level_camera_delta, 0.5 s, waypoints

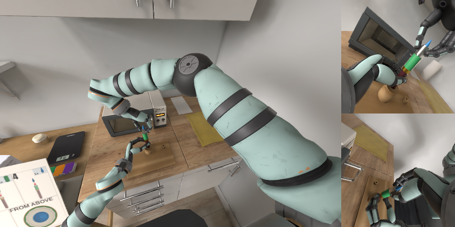R -103 362 312, 5 100 0, 98 -5 -22, 12, tips 12 27 104, 19 52 105, 5 52 105. L -100 448 309, 84 7 54, 54 0 -84, 9, tips 13 -28 106, 19 -50 104, 3 -50 102. Base. Camera 673, 2 66 75, 100 -2 0

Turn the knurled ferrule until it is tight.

R500500500506628499488t502508498i500495499m500496498 L500500500500500500491t501481493i499509497m500509496
